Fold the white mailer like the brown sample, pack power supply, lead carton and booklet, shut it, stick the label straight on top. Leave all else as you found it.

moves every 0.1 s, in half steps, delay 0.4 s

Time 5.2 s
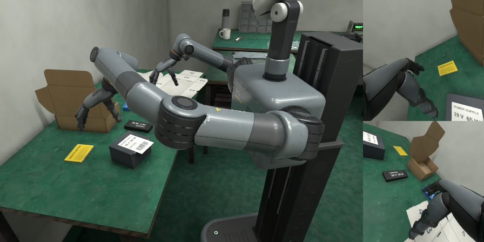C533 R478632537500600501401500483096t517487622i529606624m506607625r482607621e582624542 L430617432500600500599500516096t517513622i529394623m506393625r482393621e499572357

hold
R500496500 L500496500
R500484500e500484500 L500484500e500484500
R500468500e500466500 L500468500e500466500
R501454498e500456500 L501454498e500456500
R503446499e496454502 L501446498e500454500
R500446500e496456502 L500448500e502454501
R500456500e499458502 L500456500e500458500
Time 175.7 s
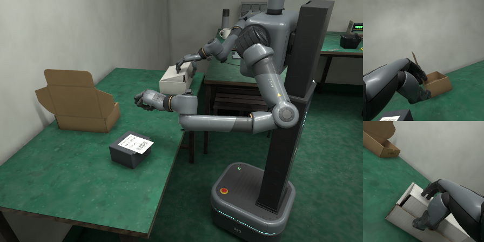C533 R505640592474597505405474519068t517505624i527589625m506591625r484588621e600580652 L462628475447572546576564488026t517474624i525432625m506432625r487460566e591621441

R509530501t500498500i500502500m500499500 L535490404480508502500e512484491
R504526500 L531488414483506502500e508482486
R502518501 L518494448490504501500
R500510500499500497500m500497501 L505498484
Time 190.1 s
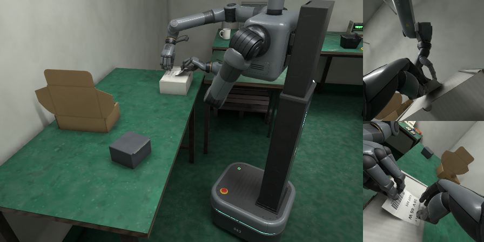C533 R481639612500600498463498407021t517528624i525565625m506565625r486565621e573569638 L502639608417554515554584491000t516462623i524449625m506448624r487458558e538637511

R502520501
R502524501m500501500
R500524500
L497502501
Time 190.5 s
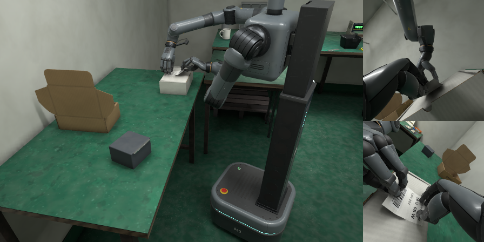C533 R481643612499600498462498407021t517528624i525565625m506565624r486565621e572572638 L502639608417554515554584491000t516462623i524449625m506448624r487458558e538637511

hold
R502524501
Lt501496499i500502499m500501500
Rt499501500m500501501 Lt500499500i500501500m500501500
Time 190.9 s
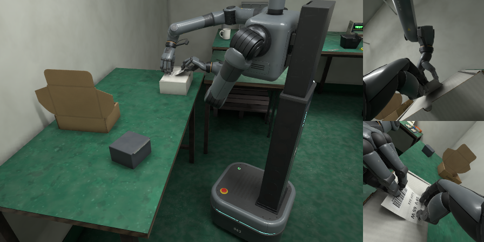C533 R481643612499600499462499407021t517528623i525565625m506565624r486565621e572572637 L502639608417554515553584491000t516462623i524449625m506448624r487458558e538637511

Lt500501500i500499500m500499500
Lt500501500i500499500
Lt500502500i500498500m500497500
Rm500502501 Lt500503500i500497500m500497500
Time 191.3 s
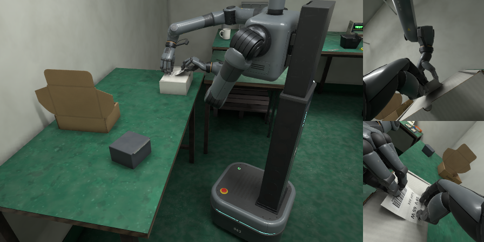C533 R481643612499600499462499407021t517528623i525565625m506565624r486565621e572572637 L502639608417554515553584491000t516462623i524448625m506447625r487458558e538637511

Lt500507500i501493500m500492500r500501501
Rt499502500i500501500 Lt500510500i501488500m500491500r500501505
Lt500510500i501491500r500502506
Lt500508500m500496500r500501506
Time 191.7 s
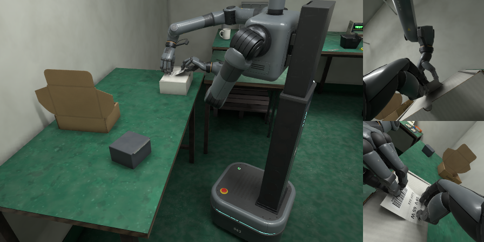C533 R481643612499600499462499407021t517528623i525565625m506565624r486565621e572572637 L503639608417554515553584491003t517465623i524446625m506445625r487458558e538637511

L499500502r500500504
L504500500r500500503
R502524501i500499500m500502501 L509498501
L514496499t500500499
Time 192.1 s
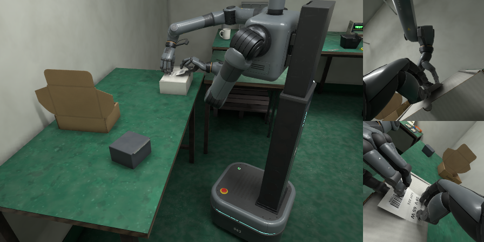C533 R481643612499600499462499407021t517528623i525566625m506565624r486565621e572572637 L502639608417554515553584491023t517475623i525436625m506436624r487460564e538637511

L521494500t500499500
L522494499t500497500
Rm500502501 L517496498t500495500
Rt499502501 L520496498t500495500
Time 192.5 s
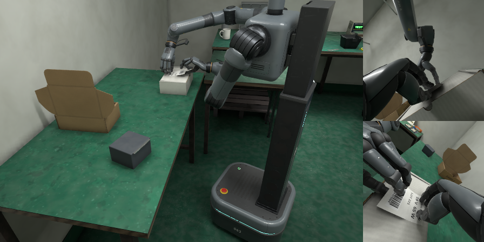C533 R481643612499600499462499407021t517528623i525566625m506565624r486565621e572572637 L503639608417554515553584491025t517477624i525436625m506436624r487460566e538637511

L522494499
L514496499e501498503
Rt499501500 L500500500
hold
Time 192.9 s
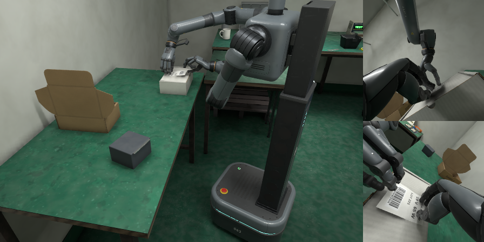C533 R481643612499600499462499407021t517528623i525565625m506566625r486565621e572572637 L508637607417554515553584491022t517474623i525436625m506436624r487460566e540638511

hold
R500526500m500501500
hold
Rt500500499 L495504504
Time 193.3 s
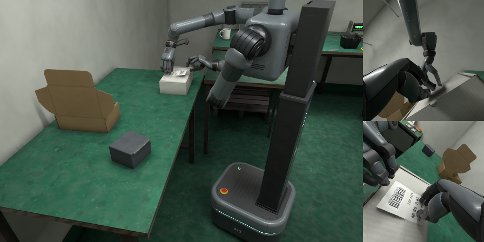C533 R481643612499600499462499407020t516529624i525565625m506566625r486565621e572572637 L511636607417554515553584491019t517471623i525436625m506436624r487460566e541638511

Rm500500501
Rm500500501 L494504503
hold
Rt500502500m500501500
R501524503 L496502502
R505522503 L498500492498502499500t499505500i501494500m500494500
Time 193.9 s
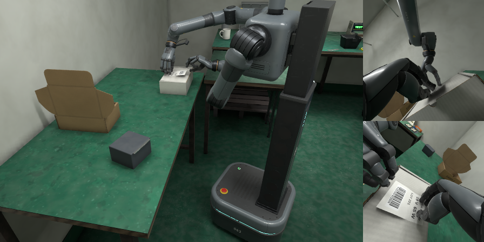C533 R481643612499600499462499407021t516528623i525565625m506566624r486565621e572572637 L511637607417554515553584491019t517471623i525436625m506436624r487460566e541638511

R512516500t500501500 L501494470498508496500t499511500i501488500m500489500
R525514496t501503500i500498500m500499500 L502492453497512494500t500516500i501484500m500484500
R539514493t502506499i500496499m500498500 L502490445497514494500t500517500i502484500m500484500
R549514491m500498500e538488529 L506488446497514494500m500489500
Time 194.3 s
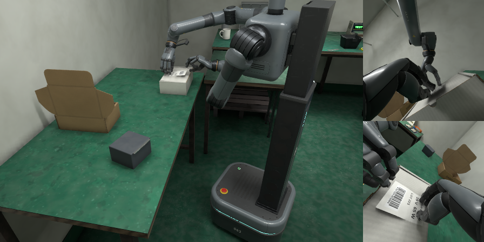C533 R481643612499600499462499407021t517527623i525565625m506566624r486565621e572572637 L511637607417554515553584491019t517471623i525436625m506436624r487460566e540638511

R552514491 L508486447497514494500e483500430
R551512492t502499501i500501500 L505486447499512495500
R549512491t501497502i500501501r501493500 L503488446499512495500
R544512491t501495502i500501501 L504490445497514494500
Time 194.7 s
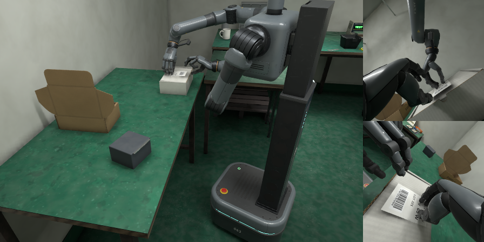C533 R485644611499600499463499407016t515531622i525563624m506565624r486565621e576571641 L511635598421558520556582485051t517486624i527419625m506419625r487460566e538640500

R536512493 L504488445497514494500
R517512498t502494501i500501500 L503488446497512494500
R488510505 L502488448497512494500
R462510510i500502500 L503488446499512495500e482468427
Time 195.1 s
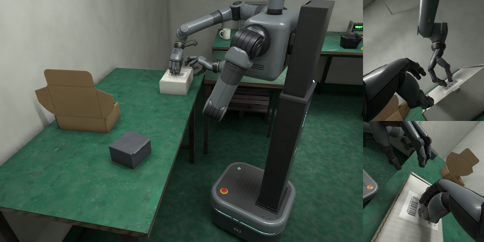C533 R496644609498600499462498407010t515535622i525562624m506563624r486562621e585567647 L513632585427562528558578476062t517493623i527414625m506414625r487460566e534638480

R443508515t499495501 L502490445497514494500
R434508517m500502501 L499490446497514494500
R435508516 L501488447497512494500
R445508514 L504490458499510495500
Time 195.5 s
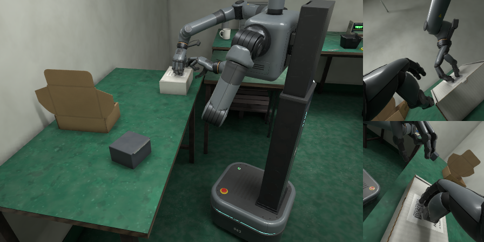C533 R498644609499600498463498407012t518534622i525562624m506563624r486558621e585567647 L514629575433566533558575469062t517493623i527414625m506414625r487460566e532635469

R455510513 L500496479
R468504511t497495501i500502501m500503501r500502500
R481492510t497488501i501510501m500510501r499511501e488494489
R499478518499502502500t498480501i502518501m500514501r498520501e505484507
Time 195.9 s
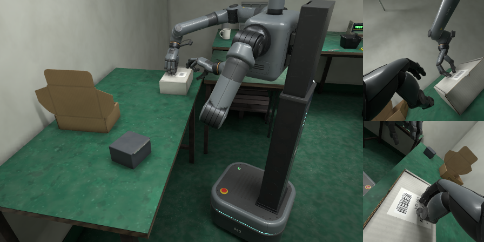C533 R486644611500600498463498407014t520533622i525563624m506563624r486558621e575571640 L515626563439570539558572462062t517493623i527414625m506414625r487460566e529625452

R522464543496506502500t499480500i502519499m500516500r498524500e535476532
R541460565495510504500t500486500i501513499m500514500e553478545 L504498500e496498502
R546460573494512503500r499509499e558482543
R546462573494512503500e558482540
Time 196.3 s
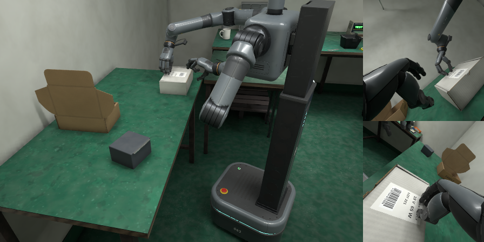C533 R478643613500600498462498407028t517525623i526570625m506569625r486565622e570572636 L515626561441570540558571460062t517493623i527414625m506414625r487460566e528622448

R542464571495510501500e554486531
R540462570495510501500e548484525
R541462568494512503500
R542460571494512503500
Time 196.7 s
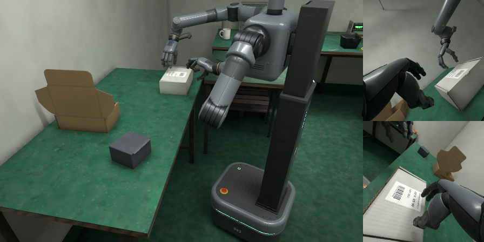C533 R485635624497600495457494410060t517508624i527585624m506585625r484585621e579568643 L516626561441570540558571461062t517493623i527414625m506414625r487460566e528622448

R542462571495510501500 L500500500
R534470557495508501500
R516486528
R503496506
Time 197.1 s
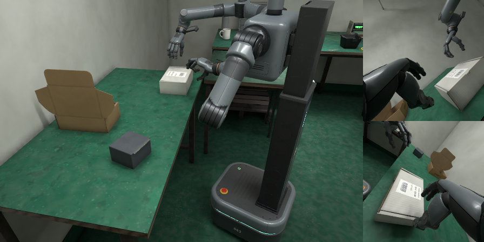C533 R494627639494599491449489414062t517507624i527586624m506586625r484586621e591565649 L515626561441570540558571461062t517493623i527414625m506414625r487460566e528623448

hold
hold
hold
hold
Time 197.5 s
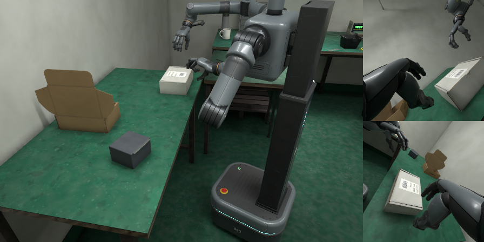C533 R502621651492599488445485418062t517507624i527586624m506586625r484586621e598564652 L516626561441570540558571461062t517493623i527414625m506414625r487460566e528622448

R502500501 L504498500
R503500502 L505496499
hold
hold
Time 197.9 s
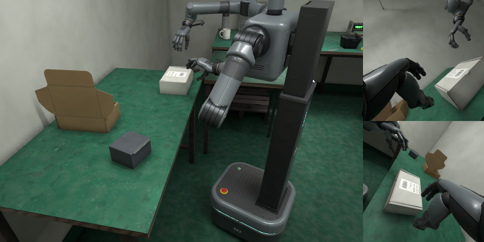C533 R501621651492599488445486418062t517507624i527586624m506586625r484586621e598564652 L515626561441570540558571461062t517493623i527414625m506414625r487460566e528622448

hold
hold
hold
hold
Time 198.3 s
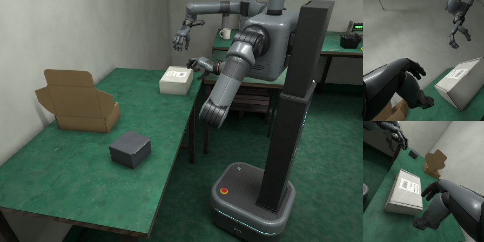C533 R502621651492599488445486418062t517507624i527586624m506586625r484586621e598564652 L516625561441570540558571461062t517493623i527414625m506414625r487460566e528623448

hold
hold
hold
hold
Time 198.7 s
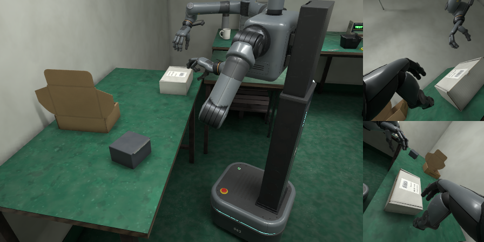C533 R502621651492599488445486418062t517507624i527586624m506586625r484586621e598564652 L516626561441570540558571461062t517493623i527414625m506414625r487460566e528623448

hold
hold
hold
hold
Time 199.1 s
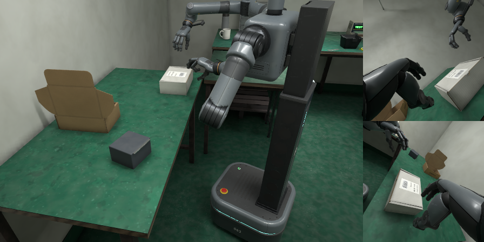C533 R502621651492599488445486418062t517507624i527586624m506586625r484586621e598564652 L516626561441570540558571461062t517493623i527414625m506414625r487460566e528623448

done
